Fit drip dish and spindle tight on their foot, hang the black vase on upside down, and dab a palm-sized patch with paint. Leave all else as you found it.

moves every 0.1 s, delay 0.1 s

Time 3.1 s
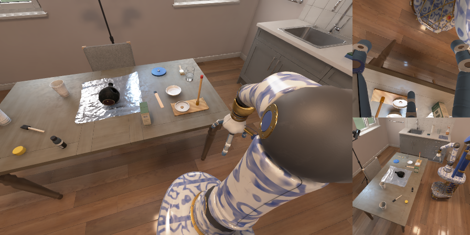C550 R559637335500600501401500487142t500418647i571541647m429541647e536531270 E492550

hold
E510499
E535496
E566493
E587490
E586490
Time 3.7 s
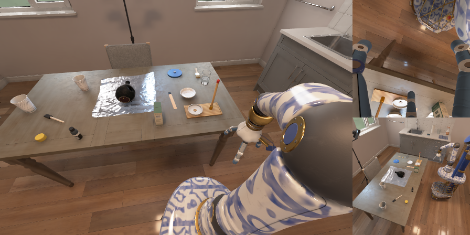C549 R576638324500600501400500504142t500418647i571541647m429541647e542531264 E501549

E563493
hold
hold
hold
hold
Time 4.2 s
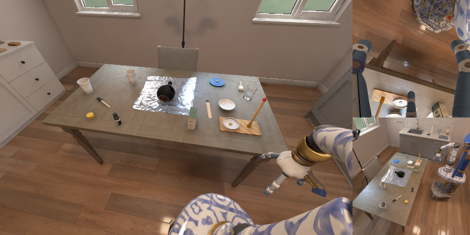C547 R598638300500600500405500530142t500418647i571541647m429541647e549532251 E517547

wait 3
R500497500
R500491500e500492500
R500484500e501483501
R500478500e500478500
R500474500e498478498
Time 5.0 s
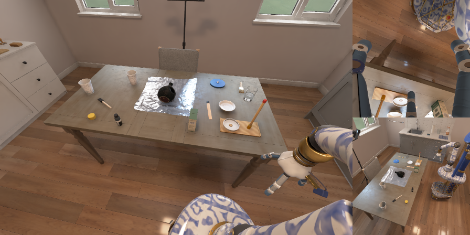C547 R598638300500600500405500530142t500418647i571541647m429541647e549531250 E517547

R500476500e499479499
R500477500e500479499
R500479500e500479500
R500479500e500479500
R500480500e501479501
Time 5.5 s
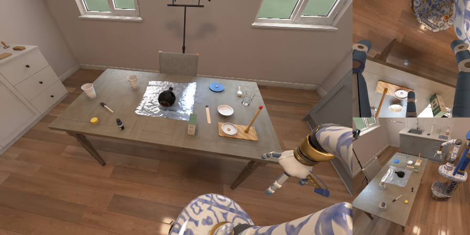C547 R598636300500600500405500530142t500418647i571541647m429541647e549532250 E517547

R500480500e500479501
R500480500e500479501
R500481500e501479501
R500486500e502481503
Re502489503
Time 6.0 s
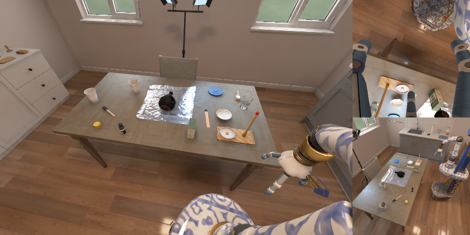C547 R598637300500600501405500530142t500418647i571541647m429541647e549531251 E517547

hold
hold
hold
hold
hold
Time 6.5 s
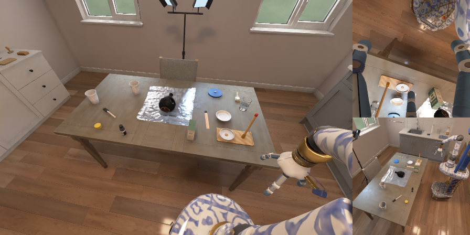C547 R598639300500600500405500530142t500418647i571541647m429541647e550532251 E517547

B500498501
B501495503
B502491505
B503488506
B503484508
B504480511
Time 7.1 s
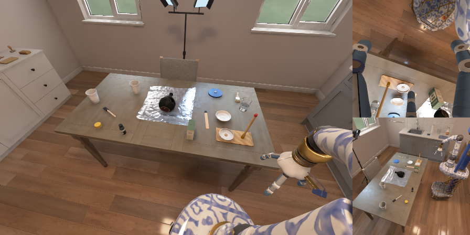C547 R598638300500600500405500530142t500418647i571541647m429541647e551532251 E517547

B504476513
B505472514
B506469516
B507466518
B508462520
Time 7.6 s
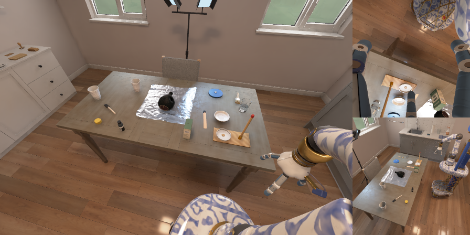C547 R598638300500600500405500530142t500418647i571541647m429541647e550532251 E517547

B509459521
B509456523
B509454524
B510451526
B511449527
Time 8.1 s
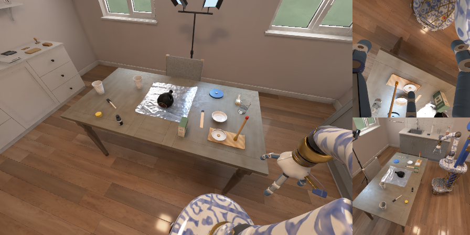C547 R598638300500600500405500530142t500418647i571541647m429541647e550532251 E517547

B512445529
B512443530
B512441531
B513440532
B514439532
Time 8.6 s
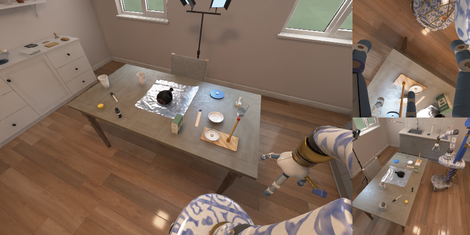C547 R598638300500600500405500530142t500418647i571541647m429541647e553532251 E517547

B514436533
B514435534
B514435535
B514434536
B514433535
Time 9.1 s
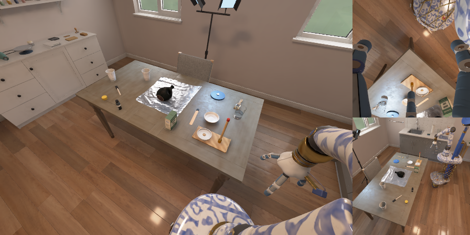C547 R598638300500600500405500530142t500418647i571541647m429541647e553532251 E517547

B515432535
B515433535
B515432536
B514433535
B514433536
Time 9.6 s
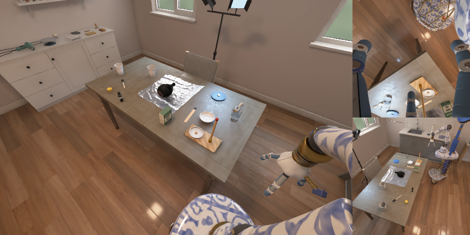C547 R598638300500600500405500530142t500418647i571541647m429541647e549532251 E517547

B515435535
B515435534
B514436533
B513437533
B513440532
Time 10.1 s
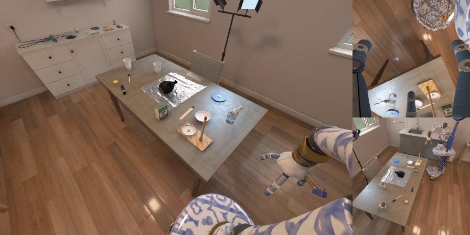C547 R598638300500600500405500530142t500418647i571541647m429541647e550532251 E517547

B513441531
B512443530
B511444529
B511447528
B511449527
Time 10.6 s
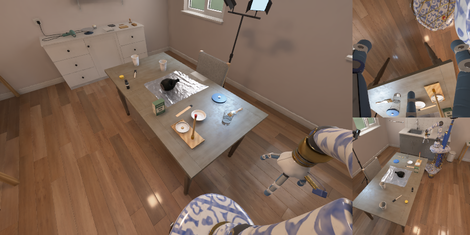C547 R598638300500600500405500530142t500418647i571541647m429541647e549532251 E517547

B510452526
B509455524
B509458522
B508461520
B507464519
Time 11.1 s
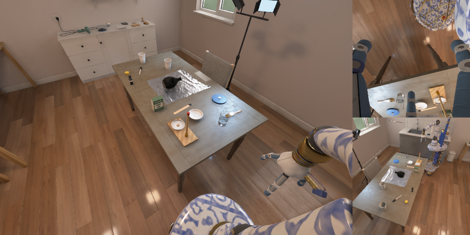C547 R598638300500600500405500530142t500418647i571541647m429541647e549532251 E517547

B506467517
B506471515
B505474514
B505478512
B504482509
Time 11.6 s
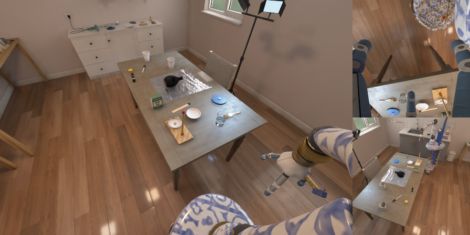C547 R598638300500600500405500530142t500418647i571541647m429541647e549532251 E517547

B503486507
B502489506
B501493504
hold
B502498501
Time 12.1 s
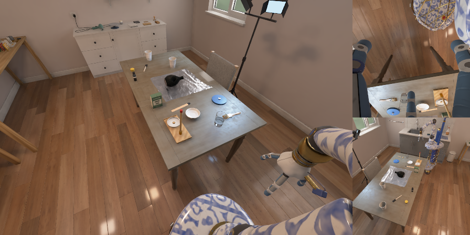C547 R598639300500600500405500530142t500418647i571541647m429541647e549532251 E517547

B505497502
B510495504
B514493507
B519491509
B523489510
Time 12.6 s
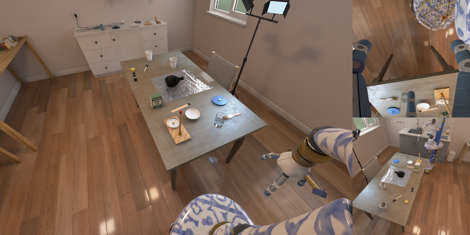C547 R598638300500600501405500530142t500418647i571541647m429541647e550532251 E517547

B527487511
B531485513
B535484515
B538483517
R501500501 B540481518
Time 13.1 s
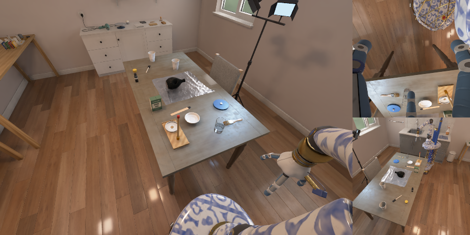C547 R598638300500600501405500530142t500418647i571541647m429541647e550532251 E517547

B543480519
B546479520
B548478521
B549477521
B550477521
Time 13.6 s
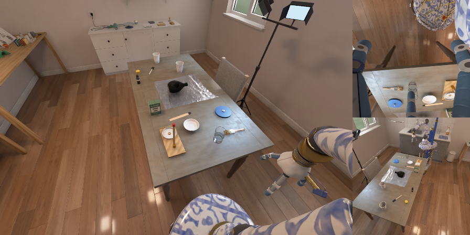C547 R598638300500600500405500530142t500418647i571541647m429541647e552532253 E517547

B550477522
B551476523
B550476522
B550477521
B548478521
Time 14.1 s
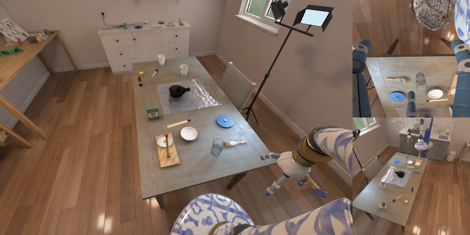C547 R598638300500600500405500530142t500418647i571541647m429541647e551532253 E517547

B548478521
B545478520
B543480519
B541481518
B538482516
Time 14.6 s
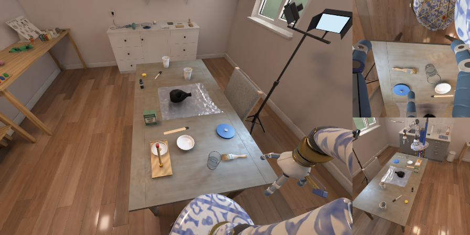C547 R598638300500600500405500530142t500418647i571541647m429541647e549532251 E517547

B534484515
B531485514
B527487512
B523489510
B519491508
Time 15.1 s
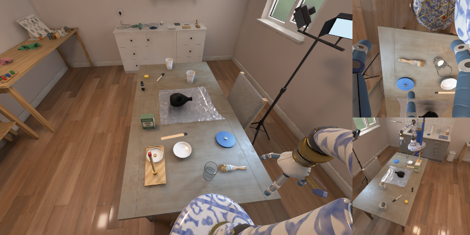C547 R598638300500600500405500530142t500418647i571541647m429541647e550532252 E517547

B515493506
B510495504
B505497503
hold
hold
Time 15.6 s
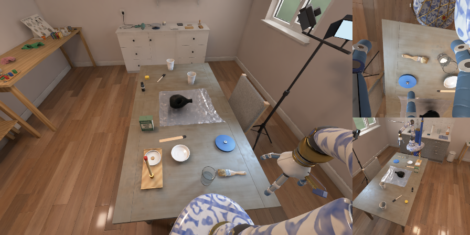C547 R598638300500600500405500530142t500418647i571541647m429541647e549532251 E517547

hold
hold
R499503506
R498507514
R497513527500501500500
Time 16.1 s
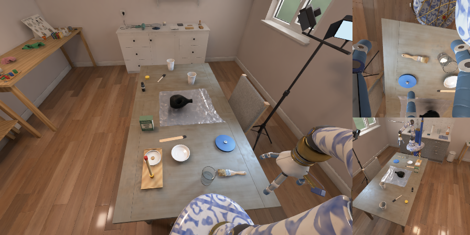C547 R598640303500600500405500530142t500418647i571541647m429541647e551532253 E517547

R496519538
R495526548500501500500
R494530554500502500500
R494532556
R494532556501502500500
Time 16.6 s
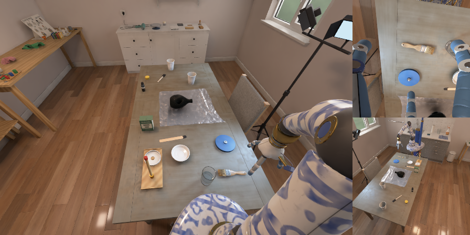C547 R596654328500600499406501533142t500418647i571541647m429541647e560538277 E517547

R493533555
R492534555502502500500
R492535555
R492536554501502500500
R492536553
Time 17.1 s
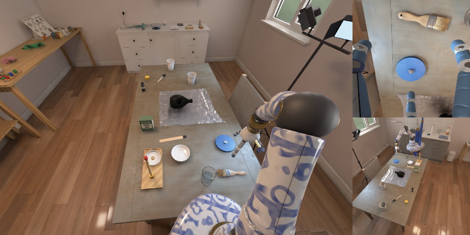C547 R592670354500600499406500535142t500418647i571541647m429541647e564551298 E517547

R491537552501501500500
R491538549502501500500
R492537543502502500500e496546532
R494533534
R496528523
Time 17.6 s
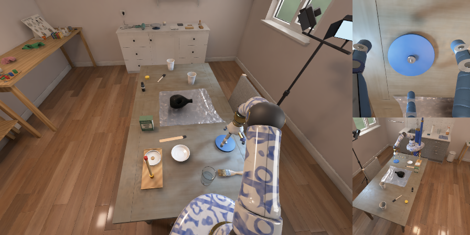C547 R588692381499600499407500538142t500418647i571541647m429541647e564580321 E517547

R499519512
R500511505
R500504501
hold
hold
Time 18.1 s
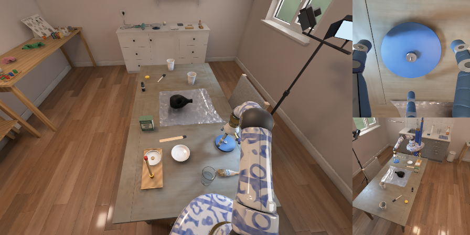C547 R587698385500600500407500538142t500418647i571541647m429541647e565586324 E517547

hold
hold
R499505499
R498511497
R498515497
R499516498
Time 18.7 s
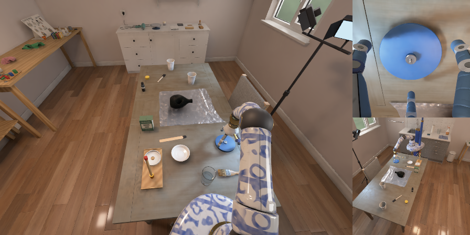C547 R587701384500600500407500538142t500418647i571541647m429541647e565587324 E517547

R500514499
R500509500
R500504500
hold
hold
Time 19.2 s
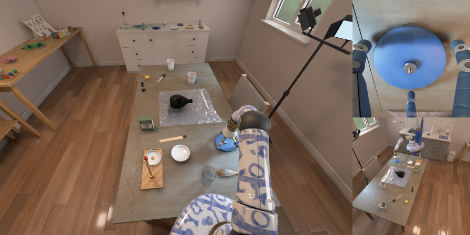C547 R587706383500600500407500538142t500418647i571541647m429541647e565590325 E517547

hold
R500501500
R500502500
R500503500
R500504499
R500505499
R500505500
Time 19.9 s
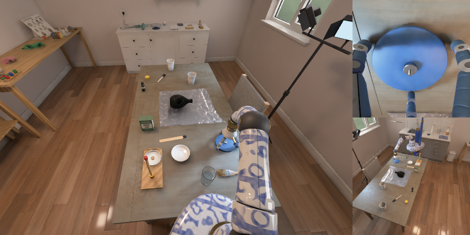C547 R587708383500600500407500538142t500418647i571541647m429541647e565592326 E517547

R500505500
R500500500
R500499500
hold
hold
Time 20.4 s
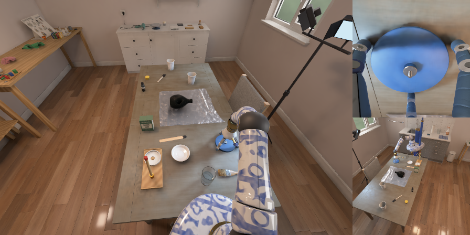C547 R587708384500600500407500538142t500418646i571541647m429541647e565592326 E517547

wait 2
R500499499
Rt500503500i498499500m502499500
R500499500t500509500i493496500m507496500
Rt500512500i490494500m510494500
Rt500511500i490494500m510494500
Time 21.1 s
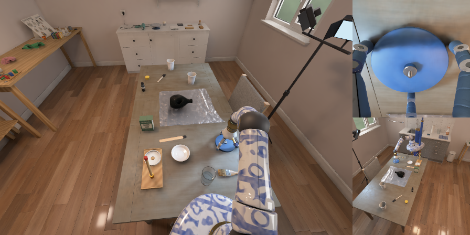C547 R587708383500600500407500538137t500423647i566538647m434538647e565592326 E517547

Rt500504502i495497502m505497502
Rt500514504i481489504m520488504
Rt500527504i466480503m535479503
Rt500530503i462478501m539477501
Rt500530502i463479500
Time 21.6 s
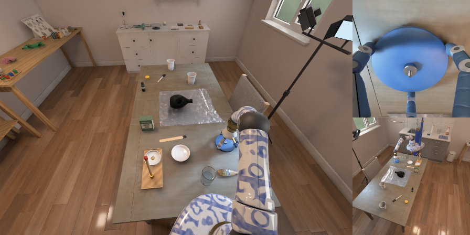C547 R587708384500600500407500538126t500427648i561535648m439536648e565591326 E517547

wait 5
R500498500
R500493500
R500484500
R500472500500500500500
R500458500
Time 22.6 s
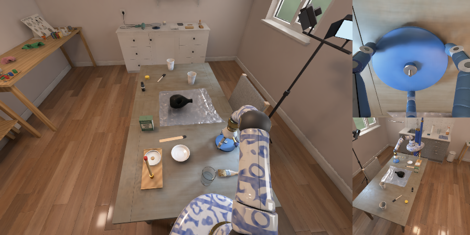C547 R587703383500600500407500538126t500427648i561535648m439535649e565588324 E517547

R500445500i464478500m537477500
R500438500
R500438499
R500439499
R500438500
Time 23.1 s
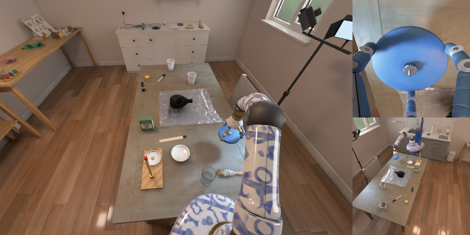C547 R586675383500600500408500538126t500427648i561535649m439535649e563571316 E517547

R500437500
R500438500
R501439499e493483489
R501440499e494486491
R500444500
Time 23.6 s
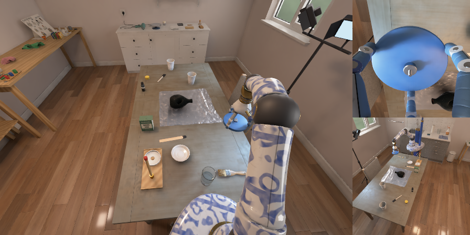C547 R587644383499600500408500538126t500427648i561535649m439535649e560560309 E517547

R500452499m537476499
R500465499
R500476499
hold
hold
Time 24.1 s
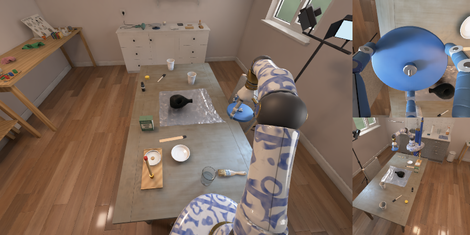C547 R587630383500600500408500538126t500427648i561535649m439535649e560558307 E517547

hold
hold
hold
B498501499
B493504497
B488508495
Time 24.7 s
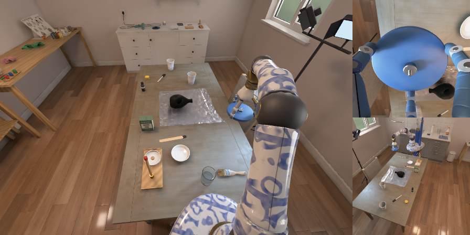C547 R587630383499600500407499538126t500427648i560535649m439535649e560558307 E517547

B484511492
B480513490
R500496499t500530502i465477499m536476499 B475515489
B471518487
B467521485
